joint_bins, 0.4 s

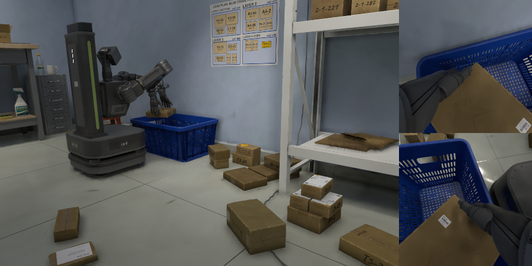R joints 122 13 -119 109 -75 70 52, 464 -18 347, 62 23 -75, -56 -53 -63, 23, tips 58 74 73, 26 106 94, 5 112 100, -17 106 95, -38 89 83. L joints 108 20 -116 69 -58 68 -113, 577 47 349, -51 -44 -74, -74 -22 64, 22, tips 58 -74 73, 26 -105 94, 5 -113 100, -17 -106 95, -38 -89 83. Torso joints 52. Base. Camera -986 -1841 673, 70 68 -22, 69 -72 -3

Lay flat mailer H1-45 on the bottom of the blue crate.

118 143 128 114 118 123 51 23 128 128 128 128 127 128 128 128 128 128 128 128 128 128 128 139 135 112 142 126 112 185 23 128 128 128 128 128 128 128 128 128 128 128 128 128 128 128 128 128 128 128
